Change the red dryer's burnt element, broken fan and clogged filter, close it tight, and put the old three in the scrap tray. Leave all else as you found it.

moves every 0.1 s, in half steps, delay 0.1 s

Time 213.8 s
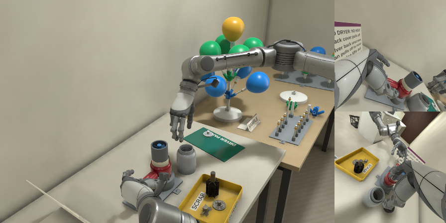C528 R509643480500600500453500412073t511506634i526595635m507595636r489544571e605585515 L476647427526534590596500472055t511498634i516400635m506453580r489456571e518646293

R506550503500482500500
R504528501500490498500e485512490
R504510499
hold
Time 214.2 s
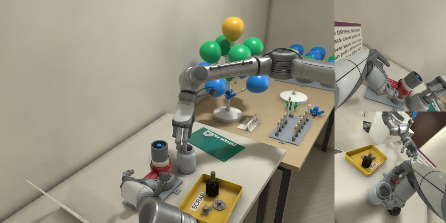C528 R510653480500600500464500407073t511506634i526595635m507595636r489544571e602592513 L476647427527534590596500472055t511498634i516400635m506453580r489456571e518646293

R502496500
hold
hold
R502512500t500499500i500502500m500502500
R504524501t499497500i500504500m500504500
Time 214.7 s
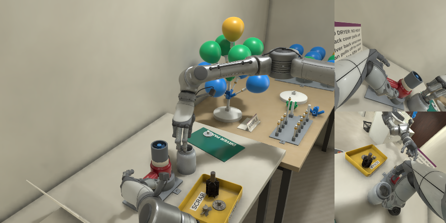C528 R509652481500600500464500407073t511506634i526595635m507595636r489544571e602592513 L476647427527534590596500472055t511498634i516400635m506453580r489456571e518646293

R504530501
R504530501
R502530498
R502530498t500499500
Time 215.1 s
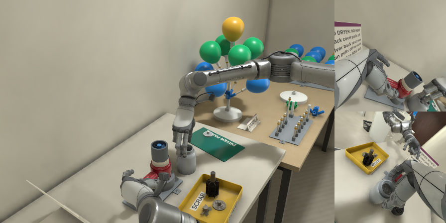C528 R510659481501600500464500407080t511503634i526599635m507599636r489544571e601596512 L476647427527534590596500472055t511498634i516400635m506453580r489456571e518646293

R502530500
R504524501
R504512501
hold
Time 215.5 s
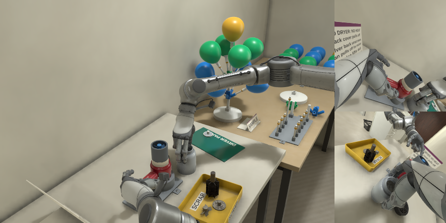C528 R510665481501600500464500407081t511502634i526599635m507599636r489544571e601599512 L476647427527534590596500472055t511498634i516400635m506453580r489456571e518646293

R502498498
R502498498
hold
hold
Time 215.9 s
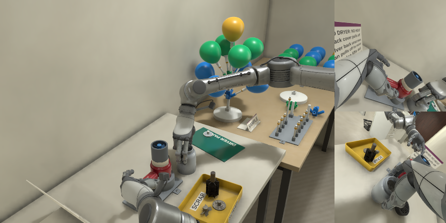C528 R510666481500600500464500407081t511502634i526599635m507599636r489544571e601600512 L476647427527534590596500472055t511498634i516400635m506453580r489456571e518646293

Rt501503500i500497500m500497500
Rt501507500i500493500m500493500
Rt502510500i500490500m500490500
Rt502511500i500489500m500489500
Rt500503500i500499500m500499499
Rt500512500i499498500m500497499r500500498
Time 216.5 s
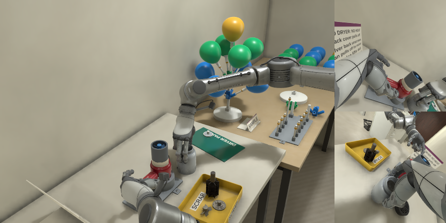C528 R510666481500600500464500407068t511507634i526591636m507592636r489544571e601600512 L476647427527534590596500472055t511498634i516400635m506453580r489456571e518646293

Rt501521499i499494500m500494499r500500497
Rt501522499i499491500m500491499r500500497
R502488500t501521498i499489499m500488498r500500497
R502468500t501520498i499488499r500500497
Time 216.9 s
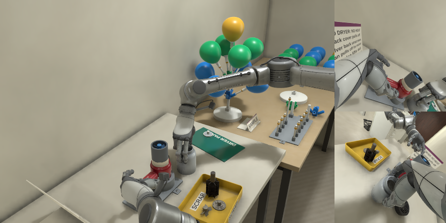C528 R510666481500600500464500407067t512510634i526593636m507594635r489544569e601600512 L476647427527534590596500472055t511498634i516400635m506453580r489456571e518646293

R502442500t501520498r500500497e499464504
R504416499500498502500t501521498r500500497
R504400499t501522498i499490500r500501497
R502394500500496500500t501522498r500501497
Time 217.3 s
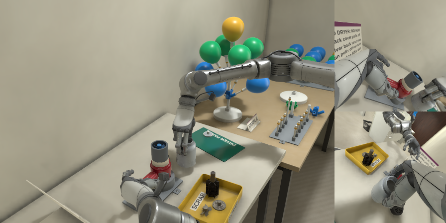C528 R510652481499600500464500407067t512509634i526592635m507593635r489544564e602590513 L476647427527534590596500472055t511498634i516400635m506453580r489456571e518646293

R500390498t501522498r500501497e488444496
R497390496500498498500t501521498r500501498e487440490
R484398484500498498500t501521498e468450480
R466412465500496500500t501521498r500502499e452458466
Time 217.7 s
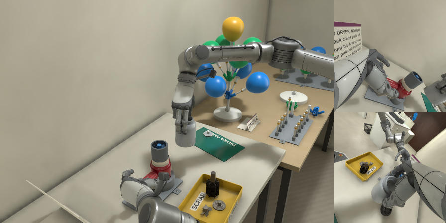C528 R509631480500600500466500406067t512509634i526592635m507593635r489545561e601581513 L476646427527534590596500472055t511498634i516400635m506453580r489456571e518646293

R446432449500496500500t501521498e434464449
R433456437t501521498
R428474432500498500500t501521498
R432492435500496502500t501521498
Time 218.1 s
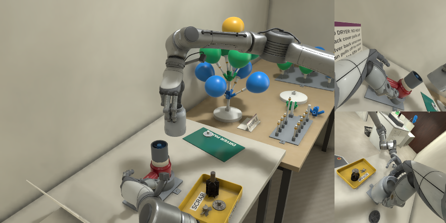C528 R498617470501600500468500405067t512509634i526592635m507593635r489547560e589573504 L476647427526534590596500472055t511498634i516400635m506453580r489456571e518646293

R448510449t501521498
R473528472t501521498
R495528493t500521498e485514488
R504514501t500521498e493502495
